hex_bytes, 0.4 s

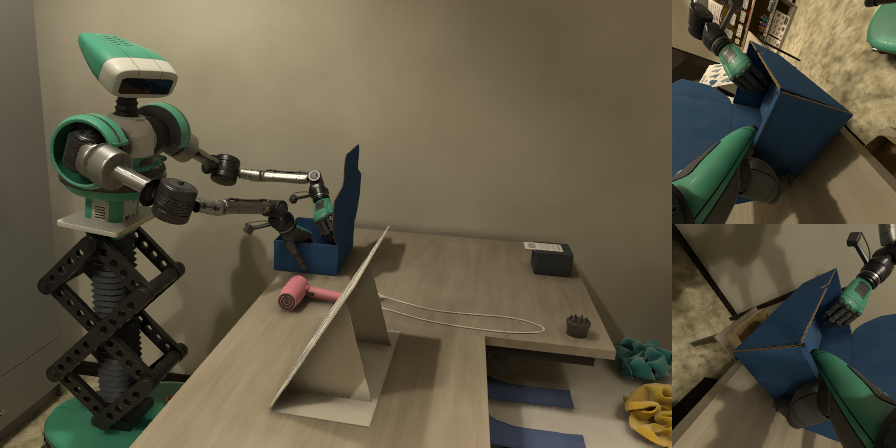R -73 640 1824, 42 88 -20, 19 13 97, 4, tips 15 38 124, 21 56 124, 3 56 125, -12 55 121, -27 53 109. L 4 633 2094, 47 88 -8, 18 -1 98, 4, tips 15 -38 124, 20 -56 124, 5 -57 125, -12 -57 121, -27 -57 109. Base. Camera 1462, 1 27 96, 100 -3 0

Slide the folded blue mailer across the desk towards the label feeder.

800800800800800800FFF800800800800800800800800800800800800800800800800800800800800800FFF7F380780B8008008008008008008008008008008008009537B97F9
